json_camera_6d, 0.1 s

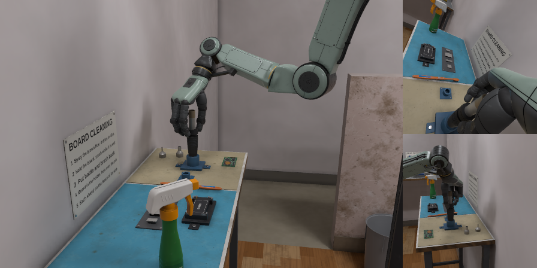R -29 -17 1158, 4 96 29, -72 23 -66, 41, tips 19 26 149, 31 86 150, 9 87 150, -13 48 79. Camera 457, -2 -95 -30
{"arm": {"position": [-0.029, -0.017, 1.158], "rotation": [0.697, 0.182, -0.694, -0.716, 0.228, -0.659], "gripper": 0.041, "thumb": [0.019, 0.026, 0.149], "index": [0.031, 0.086, 0.150], "middle": [0.009, 0.087, 0.150], "ring": [-0.013, 0.048, 0.079]}}

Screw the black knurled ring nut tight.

{"arm": {"position": [-0.029, -0.017, 1.158], "rotation": [0.694, 0.179, -0.697, -0.719, 0.229, -0.657], "gripper": 0.039, "thumb": [0.019, 0.027, 0.149], "index": [0.031, 0.085, 0.150], "middle": [0.008, 0.085, 0.150], "ring": [-0.013, 0.048, 0.079]}}
